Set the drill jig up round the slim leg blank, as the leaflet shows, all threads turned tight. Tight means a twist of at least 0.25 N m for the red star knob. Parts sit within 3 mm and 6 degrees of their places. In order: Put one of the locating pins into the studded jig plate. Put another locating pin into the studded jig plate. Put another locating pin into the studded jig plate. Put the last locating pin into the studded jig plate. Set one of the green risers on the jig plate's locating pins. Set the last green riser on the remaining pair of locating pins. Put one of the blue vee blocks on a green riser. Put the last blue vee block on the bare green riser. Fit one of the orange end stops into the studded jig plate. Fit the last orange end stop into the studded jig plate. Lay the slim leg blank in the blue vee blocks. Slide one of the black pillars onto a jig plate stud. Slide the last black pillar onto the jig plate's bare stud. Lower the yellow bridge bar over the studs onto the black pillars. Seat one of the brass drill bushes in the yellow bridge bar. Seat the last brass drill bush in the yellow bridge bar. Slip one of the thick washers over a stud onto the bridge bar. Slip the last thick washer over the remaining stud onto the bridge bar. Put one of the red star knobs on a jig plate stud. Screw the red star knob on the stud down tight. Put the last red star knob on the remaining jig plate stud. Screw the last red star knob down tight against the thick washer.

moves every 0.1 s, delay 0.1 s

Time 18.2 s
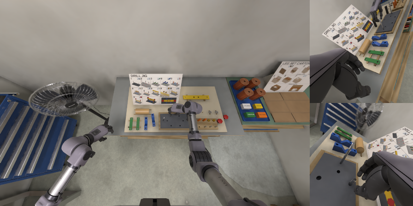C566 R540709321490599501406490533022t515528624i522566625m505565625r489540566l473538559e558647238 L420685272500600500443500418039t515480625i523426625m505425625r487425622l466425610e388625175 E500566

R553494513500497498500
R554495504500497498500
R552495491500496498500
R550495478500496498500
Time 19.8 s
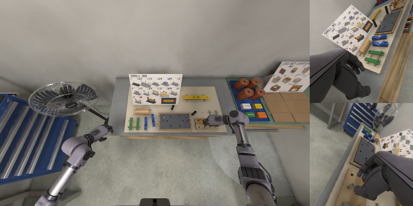C566 R606706295500600500401500517022t515528624i522566625m505565625r489540566l473538559e606636221 L420685273500600500443500418039t515480625i523426625m505425625r487425622l466425610e388625175 E500566

hold
R500506500
R500512500
R500517500
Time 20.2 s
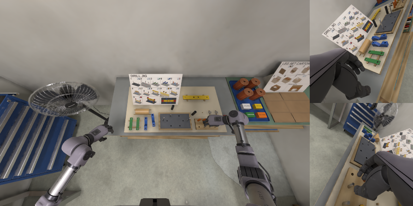C566 R606707295500600500401500517022t515528624i522566625m505565625r489540566l473538559e605636221 L420685273500600500443500418039t515480625i523426625m505425625r487425622l466425610e388625175 E500566

R500518500t500501500m500499500
R500517500t500505500i500496500m500496500
R500513501500500500500
R500508500i500496500m500496500
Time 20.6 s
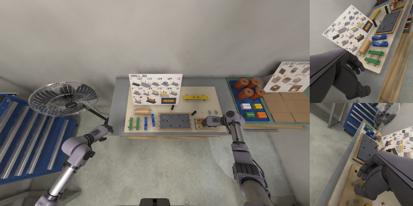C566 R606714295500600500401500517020t515529624i522565625m505564625r489540566l473538559e602638225 L420685273500600500443500418039t515480625i523426625m505425625r487425622l466425610e388625175 E500566

Rt500504500i500496500m500496500
Ri500496500m500496500
Rt500504500i500496500m500496500
Rt500504500i500496500m500496500
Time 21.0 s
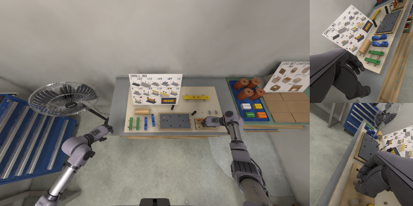C566 R606716295500600500401500517010t515535624i522560625m505559625r489540566l473538559e601638226 L420685273500600500443500418039t515480625i523426625m505425625r487425622l466425610e388625175 E500566

Rt500504500i500496500m500496500
Rt500499500i500501500m500496500
Ri500501500m500496501
Rt501504499i500497499m500500499
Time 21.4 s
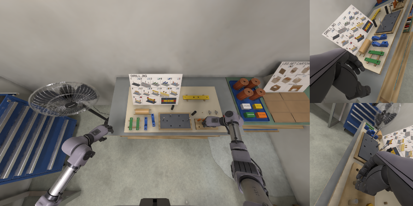C566 R606716295500600500401500517005t514536625i521558626m505554625r489540566l473538559e601638226 L420685273500600500443500418039t515480625i523426625m505425625r487425622l466425610e388625175 E500566

Rt501510497i499494498m500499498r500500498l500500499
Rt502514495i499492497m500497497r500500497l500500497
R500498500i499491497
R500489500t502511496r500500497
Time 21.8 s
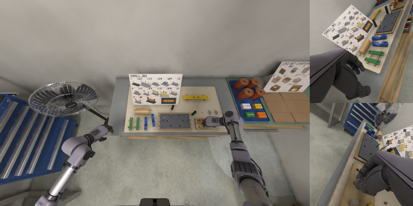C566 R606716295500600500401500517001t514539624i521558625m505552623r489540564l473538558e601638226 L420685273500600500443500418039t515480625i523426625m505425625r487425622l466425610e388625175 E500566

R499481500t502510497r500500497l500500498
R489480497i499490497l500500498
R475485493500500501500r500500497l500500498
R459493489499500502500l500501498
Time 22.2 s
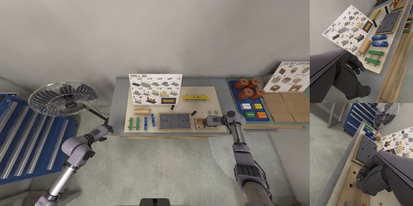C566 R604710294500600500401500517000t514540623i521558626m505550623r489540561l473538555e603637221 L420685273500600500443500418039t515480625i523426625m505425625r487425622l466425610e388625175 E500566

R448499487499500502500
R442502489500500502500i499490496r500501498l500501498
R442502491500500502500
R442501497500500502500
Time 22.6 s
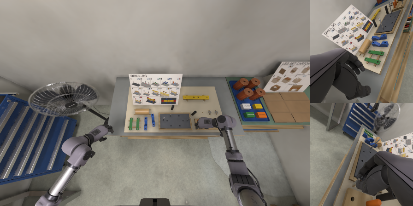C566 R584708290498600500401498517000t514540624i521558626m505550623r488541558l473539553e596643212 L420685273500600500443500418039t515480625i523426625m505425625r487425622l466425610e388625175 E500566

R441501502499500503500t503510497r500501499l500501499
R443502508
R443502512500500502500
R443502515500500502500
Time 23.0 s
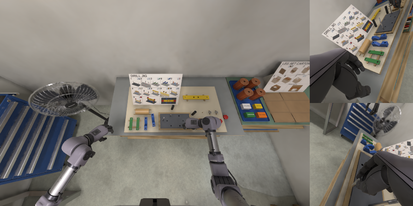C566 R560709290495600499402496517000t514540624i521558626m505550623r488542556l472540551e577651211 L420685273500600500443500418039t515480625i523426625m505425625r487425622l466425610e388625175 E500566

R447501516
R460503514500500501500
R474505509500500501500
R488505504
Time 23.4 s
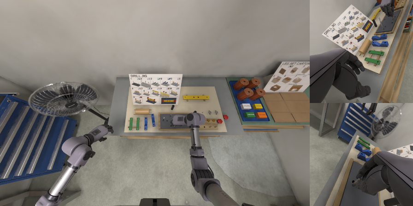C566 R537710296493600499402493517000t514540624i521558626m505550623r488542556l472540551e554652218 L420685273500600500443500418039t515480625i523426625m505425625r487425622l466425610e388625175 E500566

R496504501
hold
hold
hold
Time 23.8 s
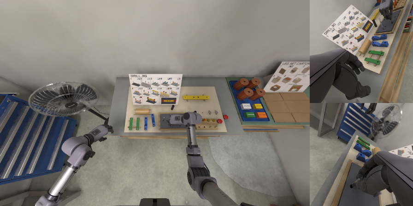C566 R535712297493600499402493517000t514540624i521558626m505550623r488542556l472540551e553652219 L420685273500600500443500418039t515480625i523426625m505425625r487425622l466425610e388625175 E500566

hold
R501502501500500501500
R501505501500500502500
R500506501
R500506500
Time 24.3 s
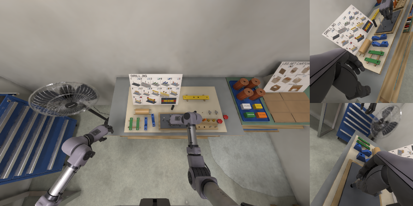C566 R535713297491600499402491517000t514540624i521558626m505550623r488542556l472540551e555652219 L420685273500600500443500418039t515480625i523426625m505425625r487425622l466425610e388625175 E500566

R500504500
hold
hold
hold
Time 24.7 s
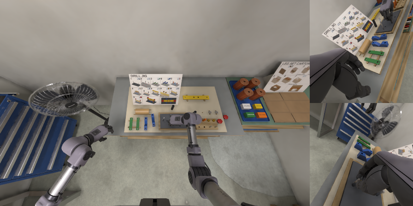C566 R535714297491600499402491517000t514540624i521558626m505550623r488542556l472540551e555652219 L420685273500600500443500418039t515480625i523426625m505425625r487425622l466425610e388625175 E500566

R500503500
R500506500t503507498i499492498r500501499
R500505500t501502499i500497499r500501500
Rt500499500i500501500m500501500r500499500
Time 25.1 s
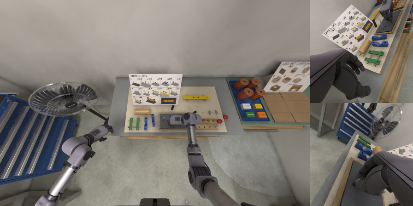C566 R535716297491600499402491517000t514539624i521558626m505550623r488542556l472540551e555652220 L420685273500600500443500418039t515480625i523426625m505425625r487425622l466425610e388625175 E500566

Rr500499501
Ri500501500m500502500
Rt500499500i500501500m500502500
Rt500497500i500503500m500504501
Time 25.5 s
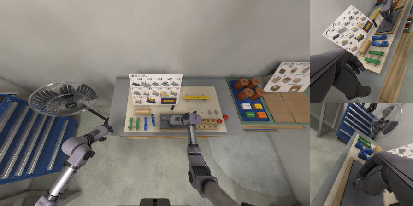C566 R535716297491600499402491517002t514538624i522560626m505551623r488542557l472540551e555652220 L420685273500600500443500418039t515480625i523426625m505425625r487425622l466425610e388625175 E500566

Rt500492500i501506499m500509501r500499502l500499502
Rt501491500i501506499m500511501r500499505l500499504
Ri500503500m500509502r500498506l500499504
Rm500506501r500499506l500499505
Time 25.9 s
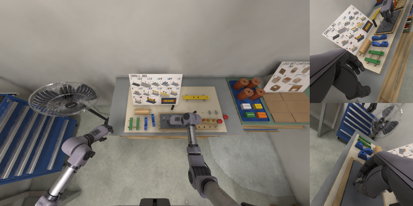C566 R535716297491600499402491517016t514532624i522565625m505559624r488541559l473539553e555652220 L420685273500600500443500418039t515480625i523426625m505425625r487425622l466425610e388625175 E500566

R500492500m500503501r500500504l500499504
R501482500r500500503l500499503
R515480496500503499500
R533485490499506499500l500500501
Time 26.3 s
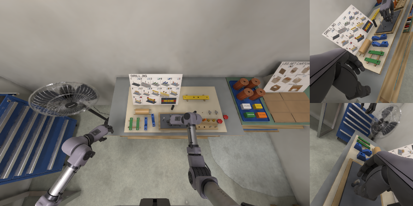C566 R535712297491600499402491517022t515528624i522566626m505565625r489540565l473538558e555652219 L420685273500600500443500418039t515480625i523426625m505425625r487425622l466425610e388625175 E500566

R547491486499508499500
R552495485500509499500
R552497487500510498500
R553498487500510498500
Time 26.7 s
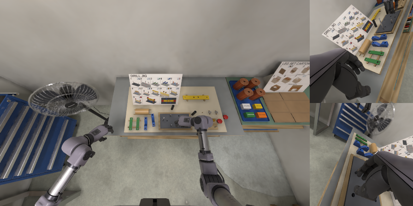C566 R553708292493600499404493528022t515528624i522566626m505565625r489540566l473538559e571652210 L420685273500600500443500418039t515480625i523426625m505425625r487425622l466425610e388625175 E500566

R554498491500510498500
R555498494500510499500
R554498499500510499500
R554498502500510498500
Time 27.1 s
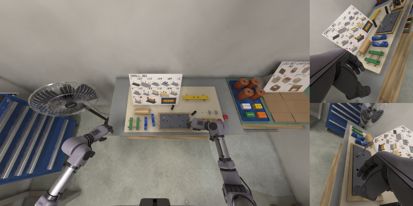C566 R575707288495600500409496542022t515528624i522566626m505565625r489540566l473538559e593645203 L420685273500600500443500418039t515480625i523426625m505425625r487425622l466425610e388625175 E500566

R554497506500510498500
R553498509500510498500
R553498511500510498500
R550498511500509498500
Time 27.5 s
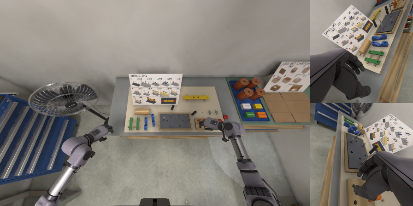C566 R598706291498600500416498555022t515528624i522566626m505565625r489540566l473538559e608635203 L420685273500600500443500418039t515480625i523426625m505425625r487425622l466425610e388625175 E500566

R541498508500507498500
R528499506500505499500
R515502503500503499500
R506503501
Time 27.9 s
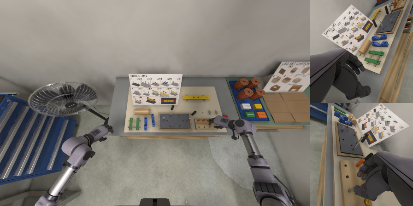C566 R616705294499600500423500564022t515528624i522566626m505565625r489540566l473538559e615630209 L420685273500600500443500418039t515480625i523426625m505425625r487425622l466425610e388625175 E500566

R500503500
hold
hold
hold
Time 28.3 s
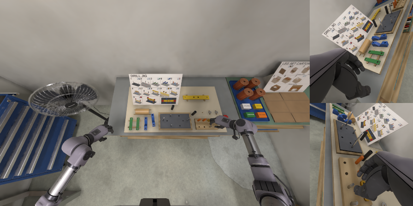C566 R617706295500600500423500564022t515528624i522566626m505565625r489540566l473538559e614630209 L420685273500600500443500418039t515480625i523426625m505425625r487425622l466425610e388625175 E500566

R501506500
R501512500
R500516500
R500518500i500497499m500499500
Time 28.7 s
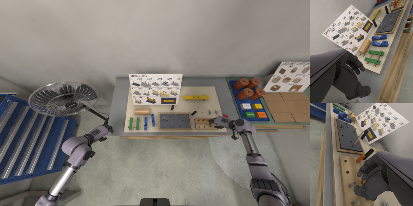C566 R617709295500600500423500564022t515528624i522566626m505565625r489540566l473538559e613632210 L420685273500600500443500418039t515480625i523426625m505425625r487425622l466425610e388625175 E500566

R500517500t500504500i499494499m500496500
R501513500
R501507500500500500500i500496500m500495500
Rt500503500i500497500m500495500
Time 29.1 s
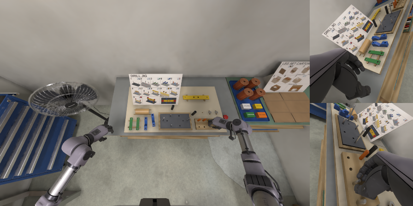C566 R617716295500600500423500564015t515531624i522560625m505562625r489540566l473538559e609634213 L420685273500600500443500418039t515480625i523426625m505425625r487425622l466425610e388625175 E500566

Rt500503500i500497500m500495500
Rt500503500i500496500m500495500
Rt500503500i500496500m500495500
Rt500503500i500496500m500495500
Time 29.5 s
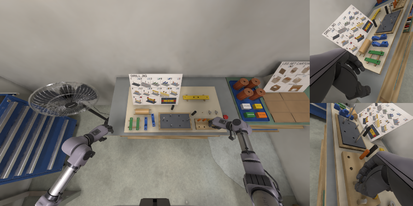C566 R617716295500600500423500564006t515534624i521557625m505555625r489540566l473538559e609634214 L420685273500600500443500418039t515480625i523426625m505425625r487425622l466425610e388625175 E500566

Rt500499500i500499500m500499500
Rt501505499i500498499m500499499r500500499l500500499
Rt501510497i500496498m500498498r500500497l500500497
Rt501513496i500494498m500496498
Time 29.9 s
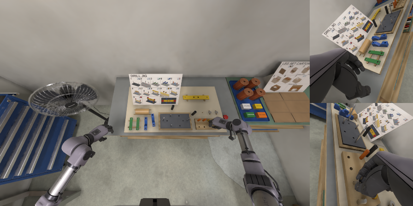C566 R617716295500600500423500564005t515535624i521556625m505553625r489540565l473538559e609634214 L420685273500600500443500418039t515480625i523426625m505425625r487425622l466425610e388625175 E500566

Rt501510496i499493497m500497498r500500497
R500499500t502509497i499491497m500497499r500500497l500500498
R500490500i499490497l500500498
R499479500r500500497l500500498
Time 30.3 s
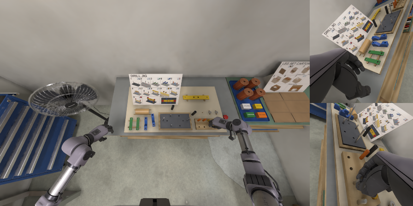C566 R617715294500600500423500564000t514538623i521557625m505549623r489540561l473538556e609634214 L420685273500600500443500418039t515480625i523426625m505425625r487425622l466425610e388625175 E500566

R495472499r500501497l500501498
R487472499
R470479499500500501500t502509497i499490496r500501498l500501498
R455489499500500502500
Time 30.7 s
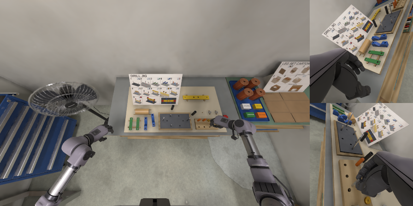C566 R614704294500600500423500564000t514538623i521557626m505548623r488541558l473539553e614631208 L420685273500600500443500418039t515480625i523426625m505425625r487425622l466425610e388625175 E500566

R446495499
R445496498501500502500r500501499l500501498
R447495498501500502500
R446496499501500503500
